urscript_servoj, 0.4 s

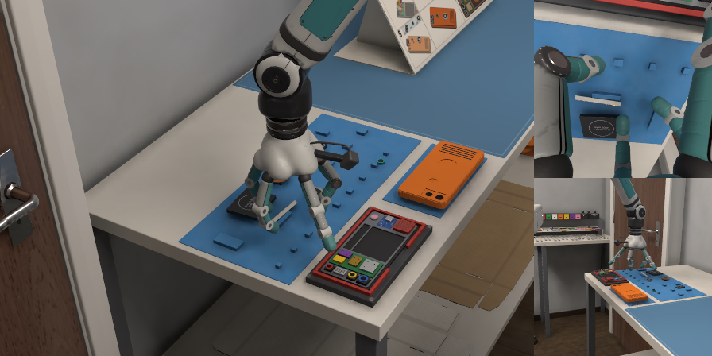R joints -28 55 89 0 36 -26, 570 278 45, -1 0 -100, 59 81 0, 69, tips 0 -43 146, 109 -35 133, 25 34 145, -25 34 146, -112 -37 130. Torso joints 818. Base. Camera -211 1068 874, 60 -57 -57, -72 -69 -6
servoj([-0.4961, 0.9609, 1.5551, 0.0059, 0.6291, -0.4517])
rq_move(143)
set_thumb([0.000, -0.043, 0.146])
set_index([0.109, -0.035, 0.133])
set_middle([0.025, 0.034, 0.145])
set_ring([-0.025, 0.034, 0.146])
set_little([-0.112, -0.037, 0.130])
set_torso([0.818])
set_base([0.000, 0.000, 0.0000])

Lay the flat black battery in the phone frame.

servoj([-0.4421, 1.1028, 1.2638, -0.0118, 0.7765, -0.0164])
set_index([0.112, -0.036, 0.129])
set_middle([0.025, 0.035, 0.146])
set_little([-0.113, -0.037, 0.129])
